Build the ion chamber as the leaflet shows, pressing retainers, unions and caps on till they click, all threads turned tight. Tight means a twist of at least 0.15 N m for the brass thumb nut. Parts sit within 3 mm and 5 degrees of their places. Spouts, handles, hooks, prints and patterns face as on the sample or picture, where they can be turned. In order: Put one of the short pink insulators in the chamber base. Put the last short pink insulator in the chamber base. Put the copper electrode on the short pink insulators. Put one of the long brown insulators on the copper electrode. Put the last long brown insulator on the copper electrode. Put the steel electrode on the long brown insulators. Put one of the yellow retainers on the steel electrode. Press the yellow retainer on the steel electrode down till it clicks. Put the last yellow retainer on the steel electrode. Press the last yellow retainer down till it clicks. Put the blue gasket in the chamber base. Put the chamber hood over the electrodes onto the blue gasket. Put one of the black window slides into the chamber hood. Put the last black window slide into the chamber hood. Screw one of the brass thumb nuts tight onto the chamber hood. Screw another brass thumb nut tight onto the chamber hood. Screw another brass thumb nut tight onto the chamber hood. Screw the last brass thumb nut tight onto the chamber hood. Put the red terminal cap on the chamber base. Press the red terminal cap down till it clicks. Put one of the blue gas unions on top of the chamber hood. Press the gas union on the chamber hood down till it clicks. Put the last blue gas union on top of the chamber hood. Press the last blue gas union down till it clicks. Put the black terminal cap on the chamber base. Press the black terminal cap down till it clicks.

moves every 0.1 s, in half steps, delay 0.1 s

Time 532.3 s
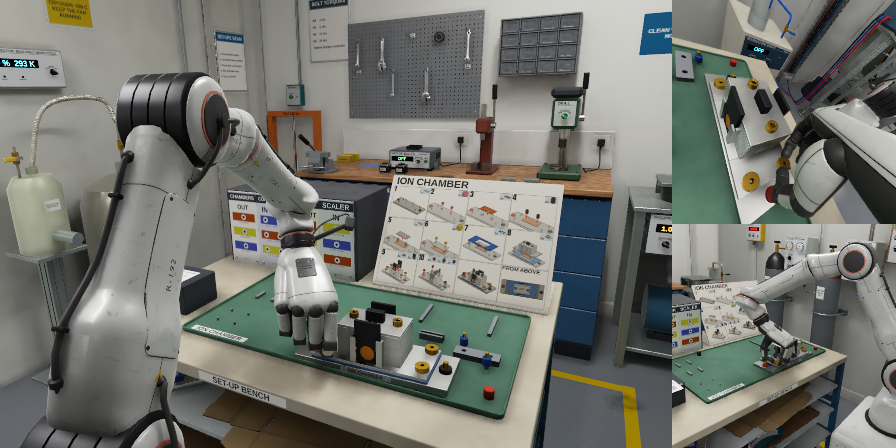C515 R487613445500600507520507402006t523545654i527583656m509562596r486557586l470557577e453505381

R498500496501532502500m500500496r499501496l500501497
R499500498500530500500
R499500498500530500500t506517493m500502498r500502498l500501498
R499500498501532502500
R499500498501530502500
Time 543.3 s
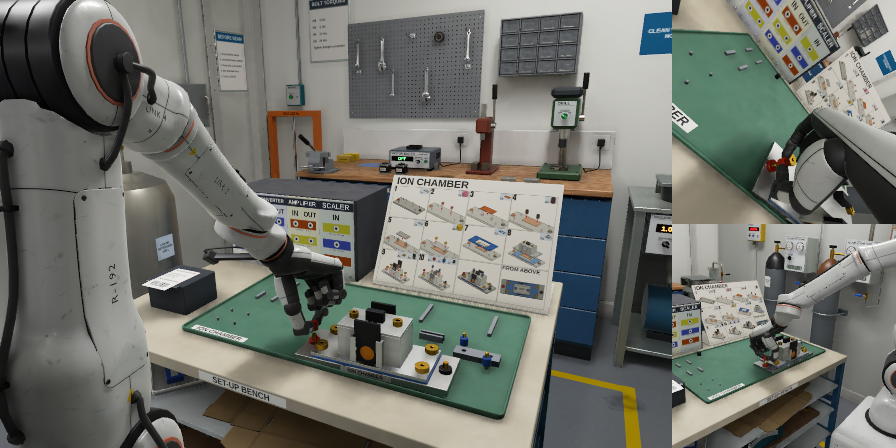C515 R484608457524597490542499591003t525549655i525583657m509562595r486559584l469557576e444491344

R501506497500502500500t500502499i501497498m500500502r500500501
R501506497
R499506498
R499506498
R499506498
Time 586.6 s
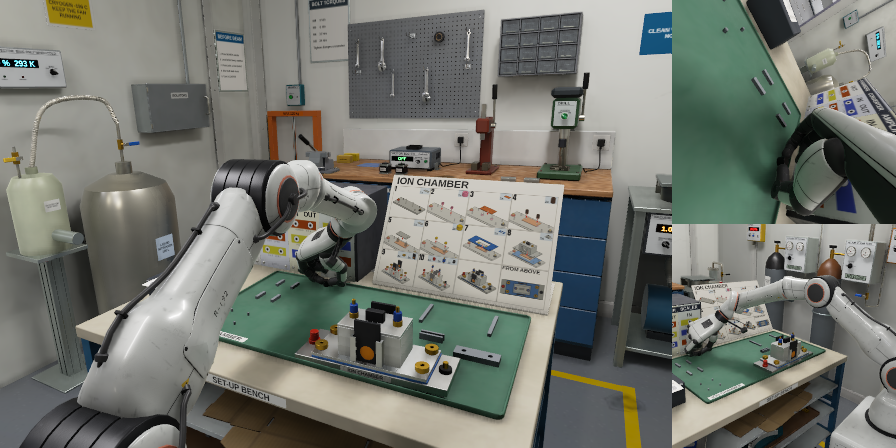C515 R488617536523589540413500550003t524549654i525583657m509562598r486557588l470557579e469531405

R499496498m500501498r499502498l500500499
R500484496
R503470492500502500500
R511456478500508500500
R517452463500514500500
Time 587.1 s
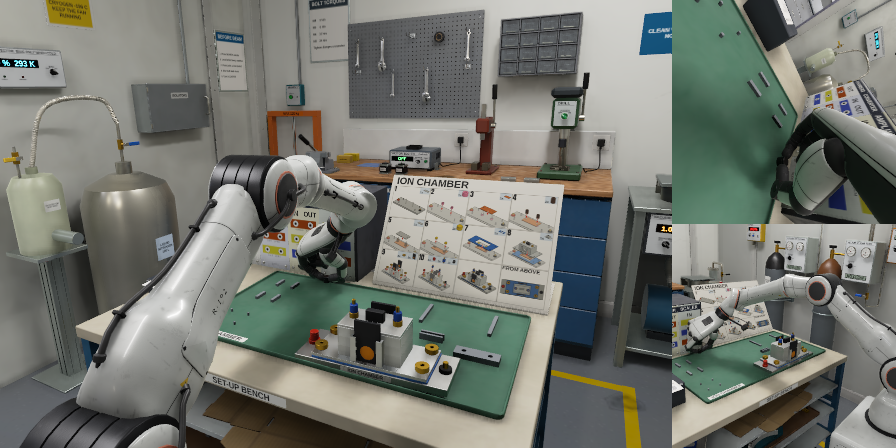C515 R488613536523588540414500551003t525548654i525583657m509563596r486559585l470557577e469530404

R530450442500524500500
R537458426500530500500
R543464415500534500500t500503499i501497498r500500499
R544470413497534499500i501496498m500500498r500501498l500501499
R544476413497534499500t500504499m500500497r500501497l500501498
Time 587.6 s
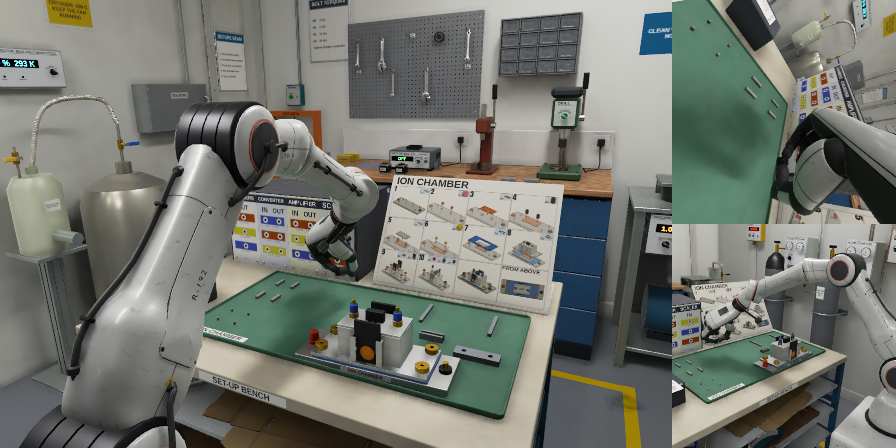C515 R498602517532588534429499571003t525548654i526583657m509563596r486559585l470557577e466512388

R544480413497534499500m500501496r500501497l500501497
R546480412497536499500m500501496r500501497l500501497
R545480414498536501500t501505498i501496498r500501497
R546480412497536499500m500500498
R544480413497534499500
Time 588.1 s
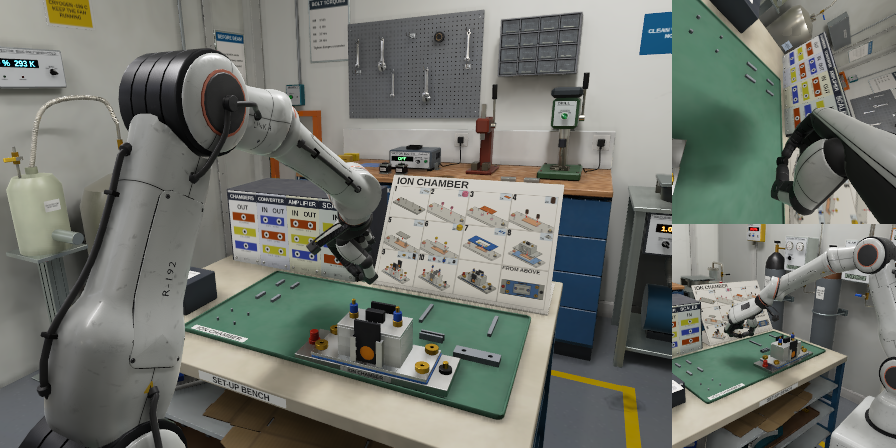C515 R511597494541589522456498590003t524549655i526583656m509564590r486560581l469559573e460500369

R544480413497536499500
R545482414497536499500
R544482417497534499500
R543482420497532499500
R541482422497532499500
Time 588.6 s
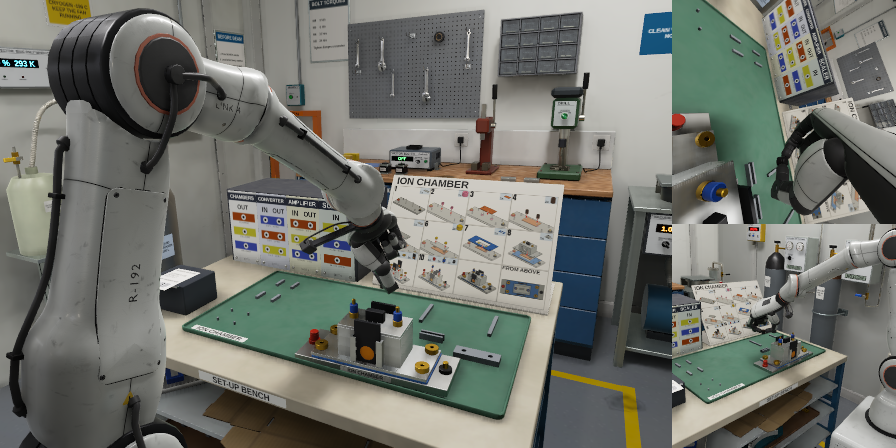C515 R522592470545589508487498599003t524549654i526583656m509563589r486560580l469559573e454494354

R543482422497532499500
R544482419497532499500
R545482416497534499500
R547488414497536499500
R549498410496536500500
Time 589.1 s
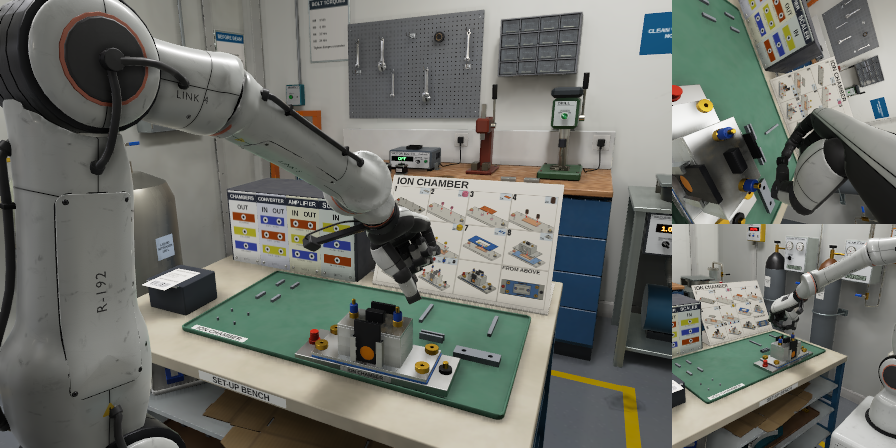C515 R534588448545589495517498599003t525549654i526583656m509564589r486560580l469559573e448491342

R547518416496534500500
R540536429497530497500
R528556447497522497500
R518566471497512497500
R507562486497506499500
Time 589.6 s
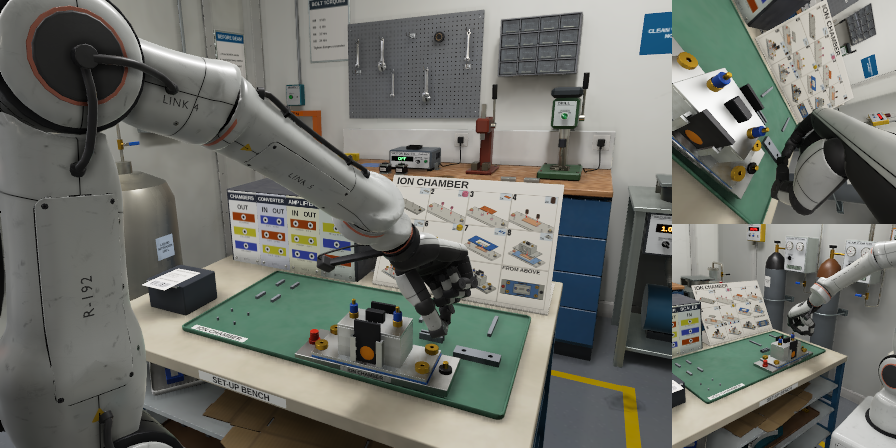C515 R543597429542589483541498591003t524549654i526583656m509564589r486560580l469559573e446491339

R503546497
R500528500
R500518500t501503499i500497499
R500508500t501502499i500498499m500500503r500500502l501499502
Rm500499505r500499503l501499503
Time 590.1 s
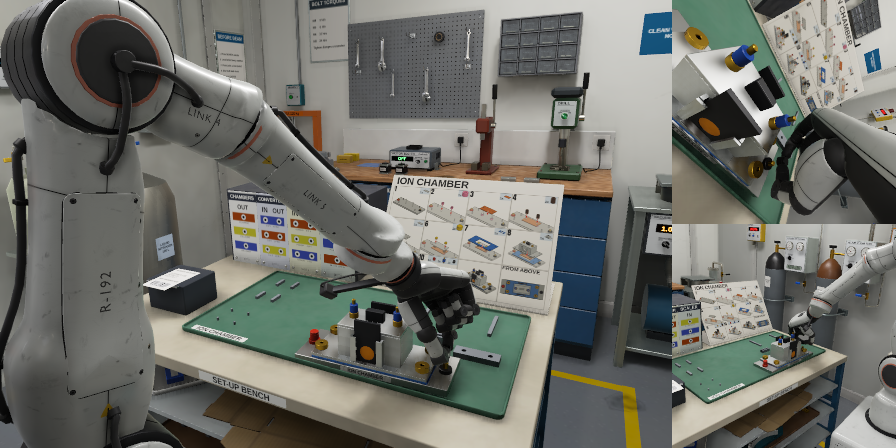C515 R544607428542589481543499590003t525549654i526583657m509563590r486560580l469559573e450492344

R499500498m500499505r500499504l501499503
Rl501499502
hold
R502498499
Rm500500502r500500501l501500501
hold
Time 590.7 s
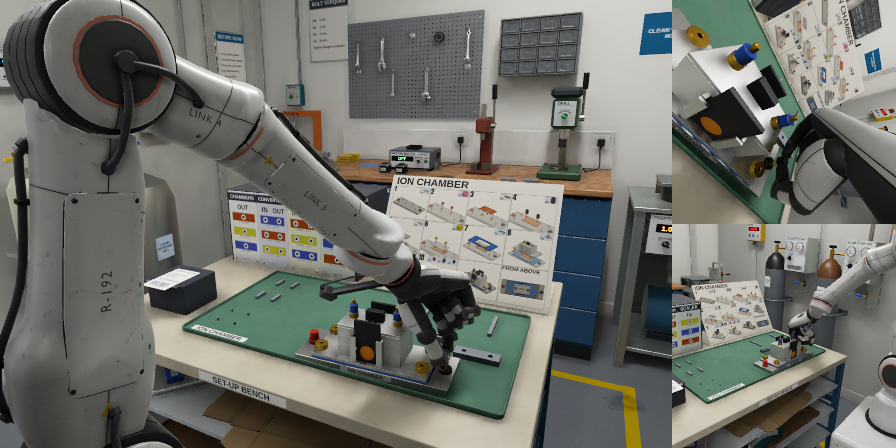C515 R544608428542589481543499591003t525549654i526583657m509562595r486559585l469557577e451492344

R499502498
R498506496
R498508496
R498506496
R498506496
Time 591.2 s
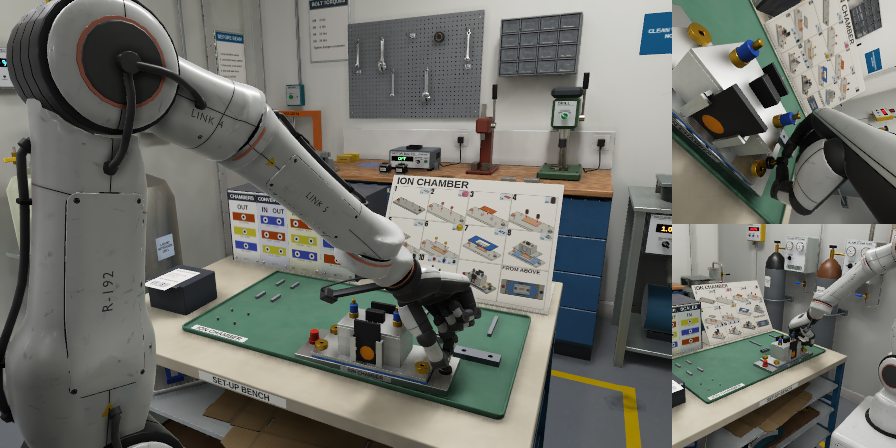C515 R544609428542589481543499590003t525549654i526583657m509562597r486559586l470557577e451492345

R499506498
R500506500
R500508500
R499508498
R499508498
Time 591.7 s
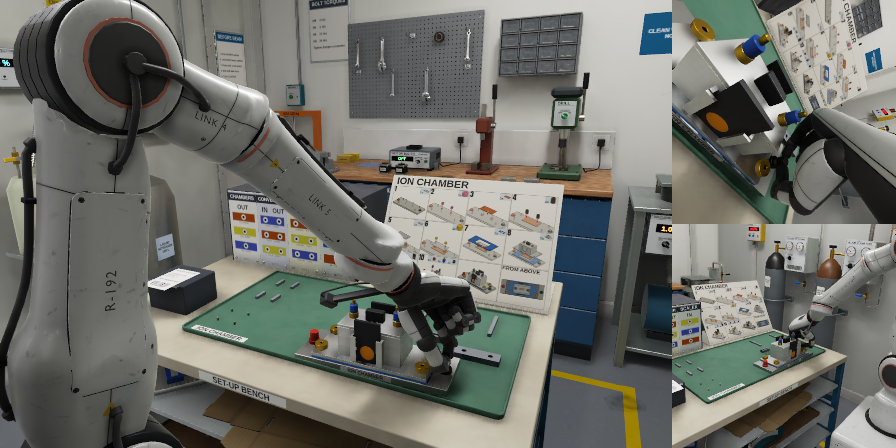C515 R544611428542589481543499590003t525549654i526583657m509562597r486559586l470557577e452492346

R499506498
R500506500
hold
hold
R499500498
